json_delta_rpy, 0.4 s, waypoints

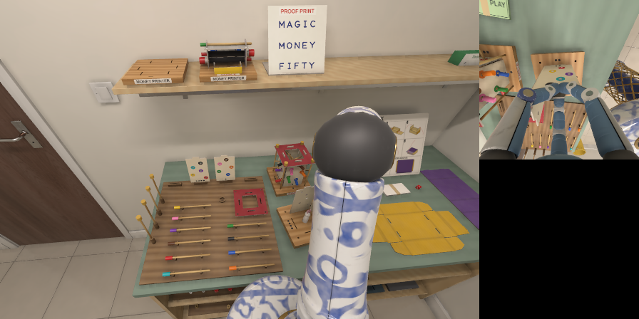R 455 -176 977, 1 -1 -100, -94 33 -1, 0, tips 0 -6 146, 6 3 146, -10 6 145. Base. Head -2 43. Camera 23 149 1564, 73 -2 -68, -3 -100 0

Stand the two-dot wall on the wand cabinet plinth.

{"arm": {"position": {"x": 0.1, "y": 0.1, "z": -5.2}, "thumb": {"thumb_x": 0.0, "thumb_y": 2.5, "thumb_z": -1.5}, "index": {"index_x": -4.0, "index_y": -2.0, "index_z": -2.0}, "middle": {"middle_x": 3.5, "middle_y": -1.5, "middle_z": -1.5}}, "base": {"forward": -0.1, "left": -0.1, "turn_left": 0.0}}
